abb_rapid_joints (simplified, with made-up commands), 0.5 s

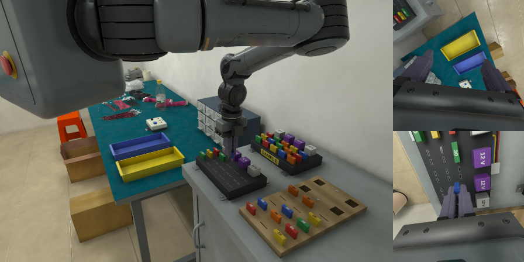R joints 88 39 -114 109 -66 -10 -87, 413 -197 111, 0 0 -100, 91 -42 0, 9. L joints 149 41 -121 138 -65 36 -152, 320 184 415, 0 0 -100, -42 91 0, 94. Torso joints 724. Base. Camera -226 -577 550, 69 57 -44, 62 -78 -3
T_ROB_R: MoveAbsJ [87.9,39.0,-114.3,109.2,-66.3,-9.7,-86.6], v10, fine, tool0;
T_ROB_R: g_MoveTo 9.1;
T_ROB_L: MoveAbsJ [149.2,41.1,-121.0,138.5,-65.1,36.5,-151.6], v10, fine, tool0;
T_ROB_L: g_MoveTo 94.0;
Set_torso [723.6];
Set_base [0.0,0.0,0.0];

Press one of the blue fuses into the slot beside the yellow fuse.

T_ROB_R: MoveAbsJ [83.4,28.1,-113.0,102.1,-65.6,-10.9,-82.3], v150, fine, tool0;
T_ROB_R: g_MoveTo 0.1;
T_ROB_L: MoveAbsJ [149.2,41.2,-121.0,138.5,-65.1,36.4,-151.6], v10, fine, tool0;
Set_base [-0.1,0.1,0.0];
